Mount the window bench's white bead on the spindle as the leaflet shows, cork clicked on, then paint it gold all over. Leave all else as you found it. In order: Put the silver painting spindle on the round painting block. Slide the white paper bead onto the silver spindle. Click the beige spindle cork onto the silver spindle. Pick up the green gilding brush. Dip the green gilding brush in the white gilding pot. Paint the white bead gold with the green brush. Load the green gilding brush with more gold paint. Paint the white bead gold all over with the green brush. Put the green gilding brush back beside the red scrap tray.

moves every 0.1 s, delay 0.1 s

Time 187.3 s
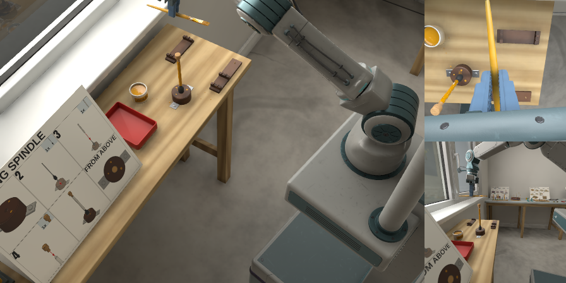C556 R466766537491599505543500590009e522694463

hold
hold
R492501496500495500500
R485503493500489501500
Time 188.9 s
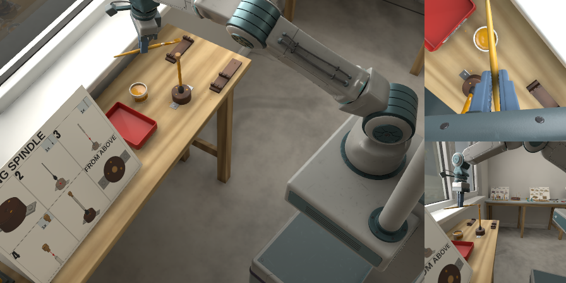C556 R445780510488599495459500591009e517700458

R501518473500482500500
R503518473499481500500
R506519474499481500500
R509519475500481501500
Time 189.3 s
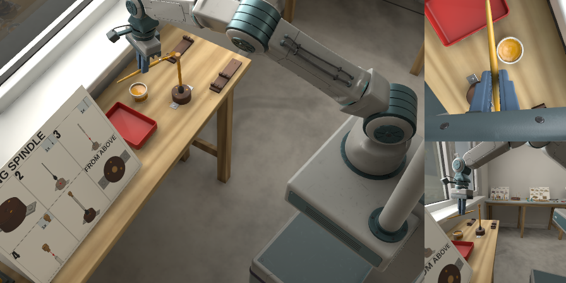C556 R446788499490599491436500577009e517698454

R511518475500481501500
R513517477500481500500
R515516479500481500500
R517515480499482500500
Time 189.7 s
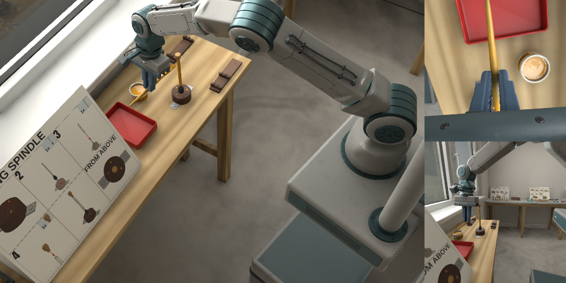C556 R451795489492599489417500555009e518694451

R516512483499484500500
R514509488500487500500
R510505493500492500500
R505501497
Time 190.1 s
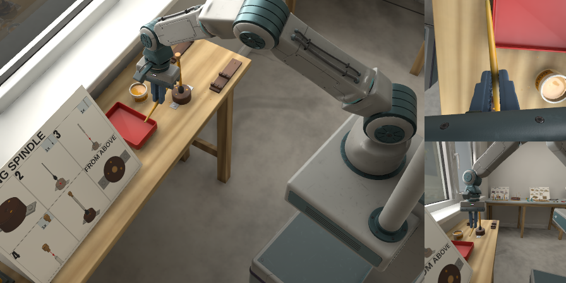C556 R457800483494599487408500538009e520691450

R503500500
R502500500
R502500499
hold
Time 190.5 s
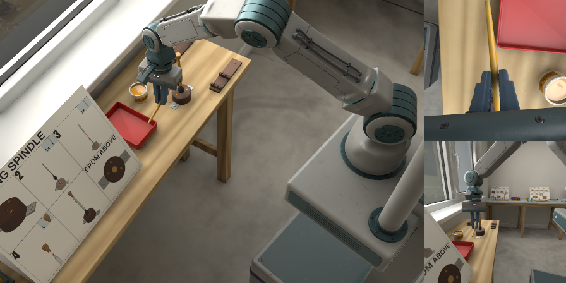C556 R458800483494599487408500538009e521690450

R501500499
R502500499
hold
R502500500
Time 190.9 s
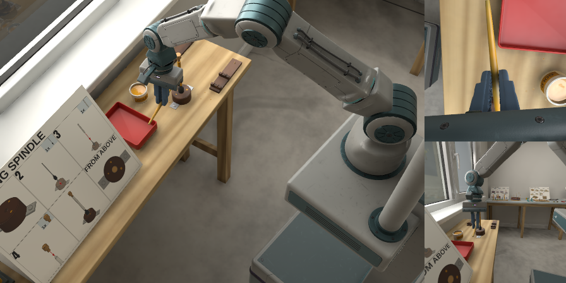C556 R459800482494599487408500538009e521690450

R502500500e499500496
hold
R501502499
R500504500
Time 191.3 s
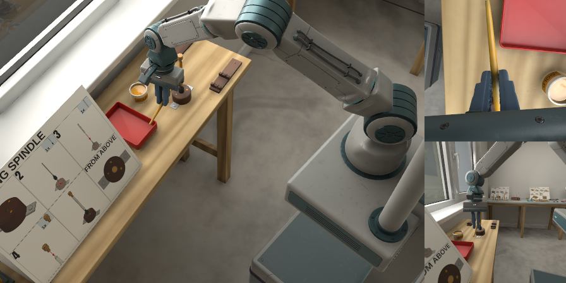C556 R459800482494599487407500538009e521690449

R500505500
R500505500
R500505500
R500504500
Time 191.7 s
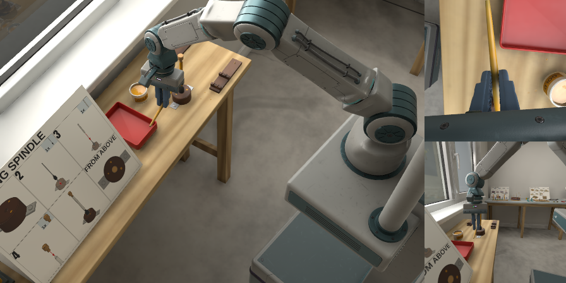C556 R459802482494599487407500538009e520691449

R500500500
R500496500
R501494500
R501495500
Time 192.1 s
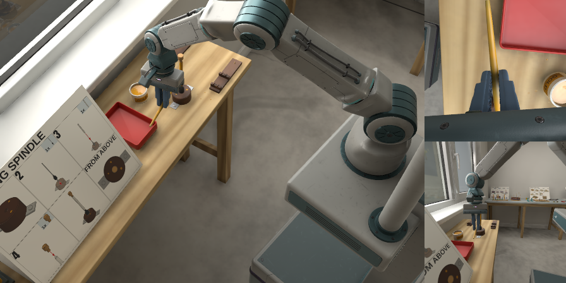C556 R459801482494599487408500538009e520691449

R500495500
R500495500
hold
hold
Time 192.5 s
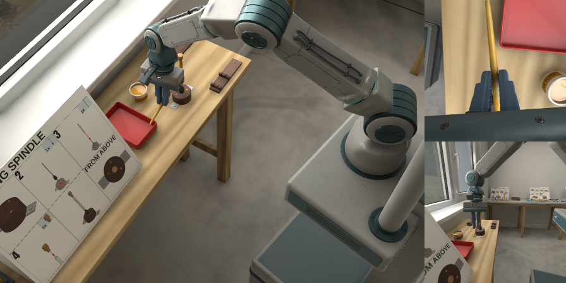C556 R459800482494599487408500538009e521690449

hold
hold
R500502500
R500504500
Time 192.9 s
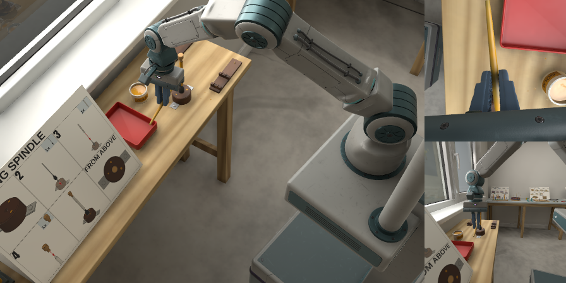C556 R459800482494599487408500538009e521690449

R500505500
R500504500
R500504500
R500504500
